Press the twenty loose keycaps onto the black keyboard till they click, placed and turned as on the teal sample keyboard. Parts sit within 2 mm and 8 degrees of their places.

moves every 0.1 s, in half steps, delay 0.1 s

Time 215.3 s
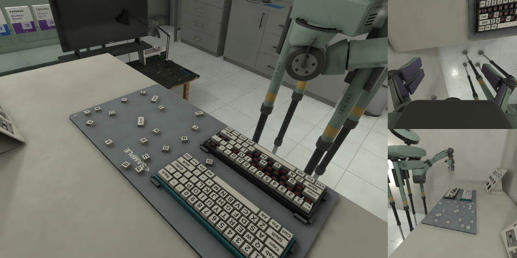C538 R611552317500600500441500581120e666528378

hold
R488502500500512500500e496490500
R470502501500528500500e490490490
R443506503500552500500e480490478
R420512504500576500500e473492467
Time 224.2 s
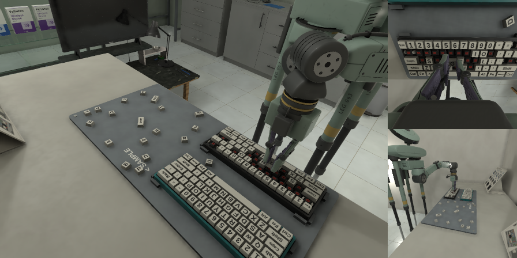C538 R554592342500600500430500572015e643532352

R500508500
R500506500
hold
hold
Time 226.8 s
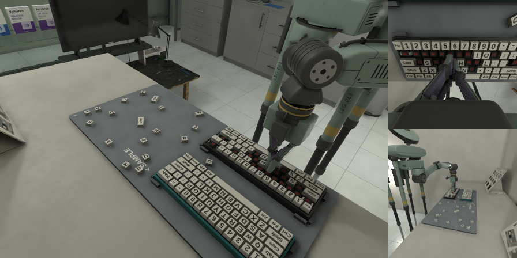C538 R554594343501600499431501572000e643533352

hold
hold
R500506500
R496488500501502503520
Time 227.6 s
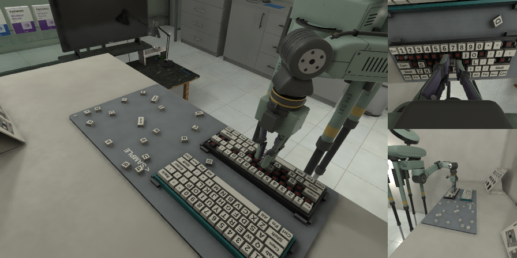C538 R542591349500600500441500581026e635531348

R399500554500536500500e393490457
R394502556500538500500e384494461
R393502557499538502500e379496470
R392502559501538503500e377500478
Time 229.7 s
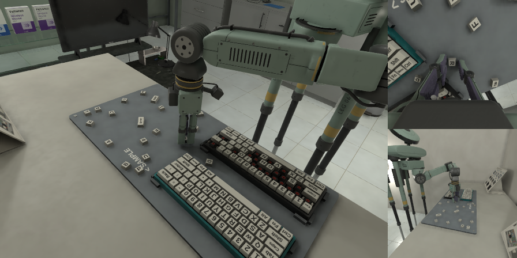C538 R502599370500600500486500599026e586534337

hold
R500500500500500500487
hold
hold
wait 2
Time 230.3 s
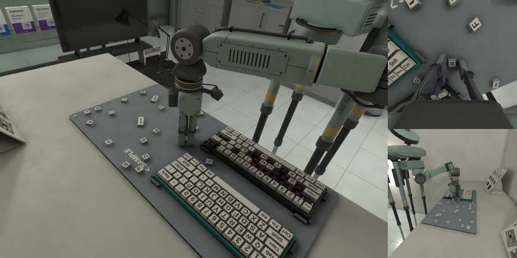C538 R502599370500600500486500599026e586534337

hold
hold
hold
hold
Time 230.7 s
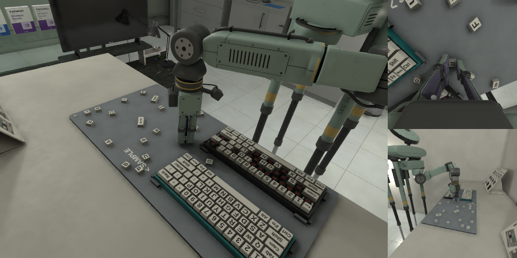C538 R502599370500600500486500599015e586534337

hold
R503480499500496500500
R507458495500490500500e514472508
R522454485500474500500e529478505
R537464475500456500500e546506496
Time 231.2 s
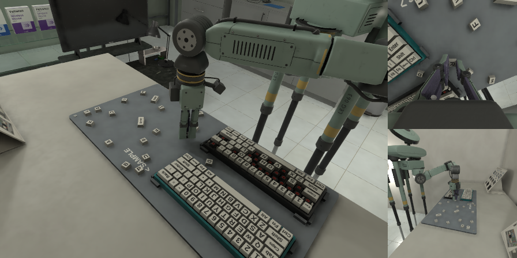C538 R506591368500600500472500596015e589530338

R555478462500434500500
R566490454500420500500
R570496452500416500500e584494510
R571500450501414498500e583512507
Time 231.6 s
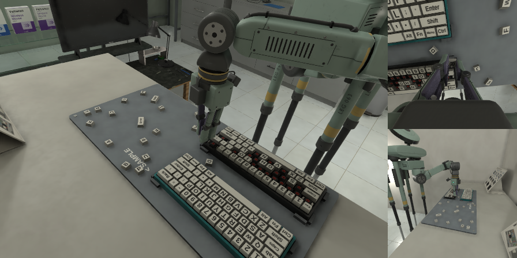C538 R518589360499600500428500570015e606530339

R570502452501414498500e580510512
R573502451500412500500e583494523
R572502453500414500500e578482532
R572502453501412498500e574502527
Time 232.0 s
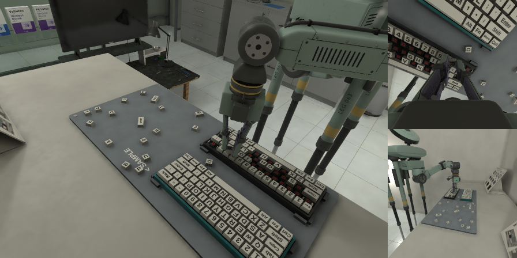C538 R534589349499600500401499511015e624530343

R571504450501414498500e567518523
R568504451500416500500e564508529
R562502459498424499500
R552502465499436497500
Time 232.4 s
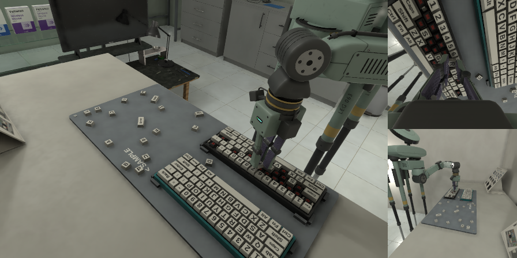C538 R550590338500600500416500446015e638532349

R538502473501454498500
R526502482500470500500
R514500492498484499500
hold
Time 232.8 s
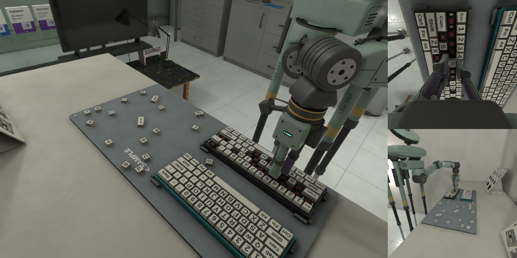C538 R554590335500600500428500431015e643531353

R500500500500500500500
hold
hold
hold
R497508501
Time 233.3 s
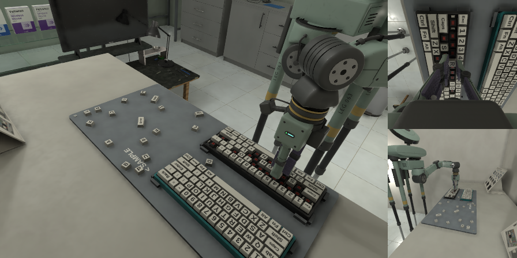C538 R554590335500600500428500430015e643531353

R497514501
R497514501
R499510502
R500506500
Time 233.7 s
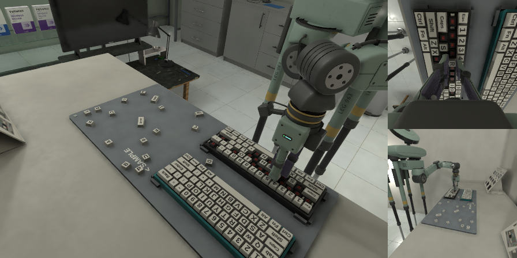C538 R554593335500600500428500431015e643532352

R500504500500500500506
hold
R500500500
hold
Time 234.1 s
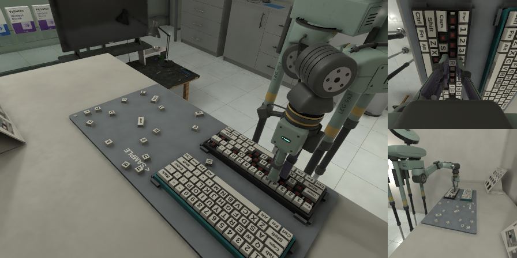C538 R554593335500600500428500431021e643532352

hold
R500494500
R500490500500500500479
R500492500
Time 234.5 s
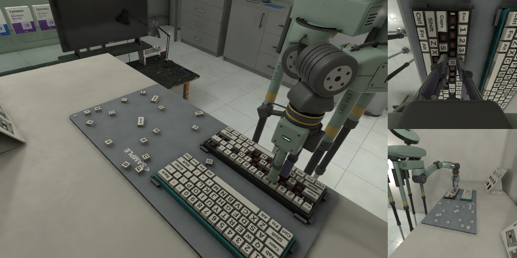C538 R554592335500600500428500431021e643532352

hold
hold
hold
hold
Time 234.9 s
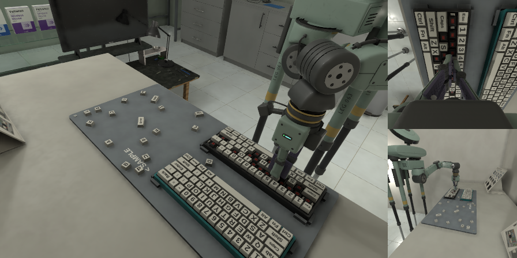C538 R554592335500600500428500431000e643532352

R500502500
R500510500e499496502
R500518500
R500520500
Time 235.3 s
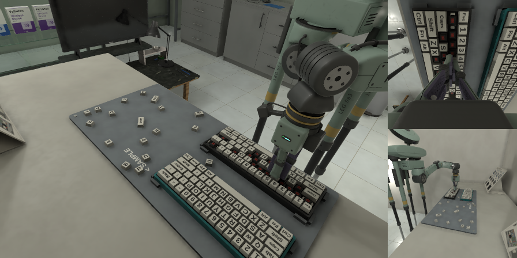C538 R554594335500600500428500431000e643531352

R500520500
R500526500
R500528500
R501528498
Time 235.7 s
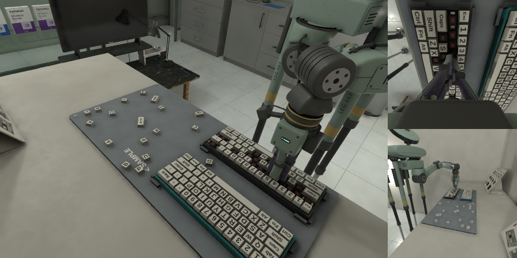C538 R554594335500600500428499431000e643532352

hold
hold
R500506500
R496488500501500498520
R475480504500502500500
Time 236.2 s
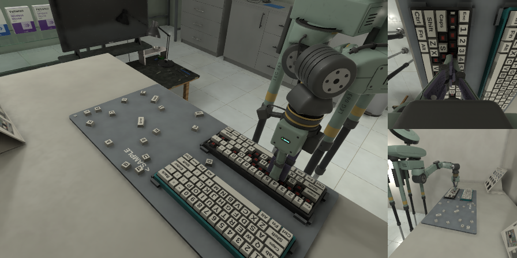C538 R554594335500600500428500431000e642532352

R450480511
R419490519500504500500e428508456
R392496522500506500500e398518444
R375500527500508500500e380510448
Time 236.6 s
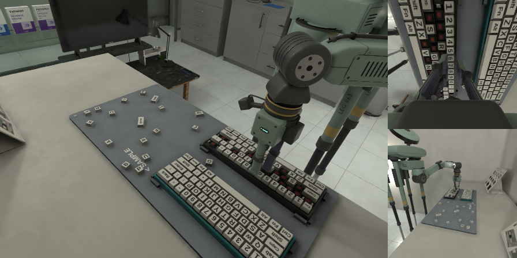C538 R534591339500600500425500433026e627533344

R373502528500508500500e374494463
R373502528499508502500
R373502528499506502500
R371502527499506502500
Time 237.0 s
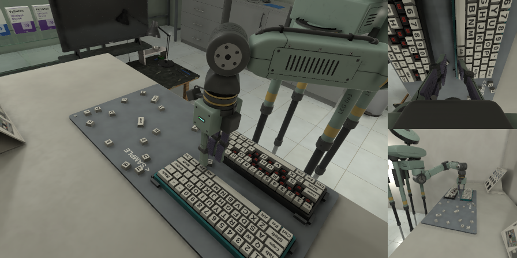C538 R509591345501600500422501437026e599532337

R373504528499508502500e375502504
R385504526499508502500e389502511
R404502520499506502500e407506515
R429502513e433508513
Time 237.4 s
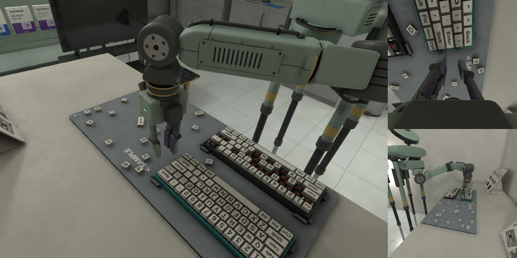C538 R482592351501600500419501442026e573533339

R455502507499502502500
R478502502
hold
hold
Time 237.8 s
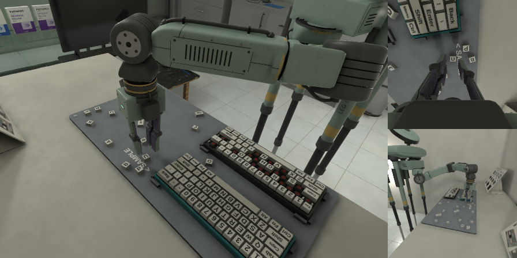C538 R478592352501600500419501442026e567534341

hold
hold
R500514500
R498530499
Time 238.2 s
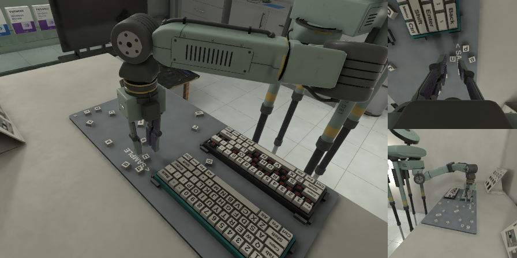C538 R478594352500600500419500442026e568535340

R498532499
R498524499
R500516500
R500510500
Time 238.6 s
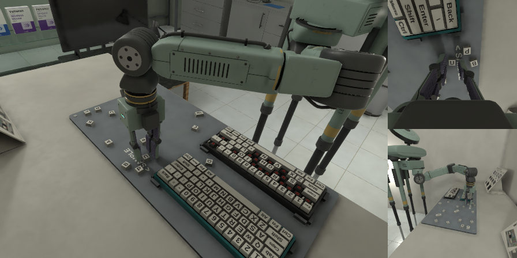C538 R478598351500600500418500442026e567538340

hold
hold
R500500500500500500487
hold
hold
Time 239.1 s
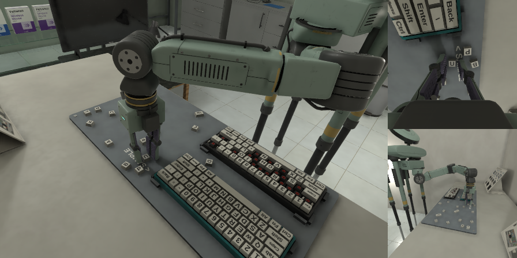C538 R478599351500600500419500442023e567538340

hold
hold
hold
R505480498500502500500
R514458499500508500500e517476502
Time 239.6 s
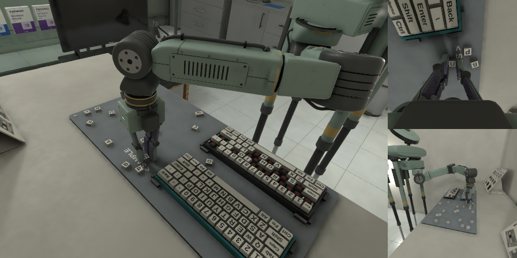C538 R478599351500600500418500442015e568537340

R539454496500524500500e540472497
R567462494500542500500
R599476491500560500500
R621488487500574500500
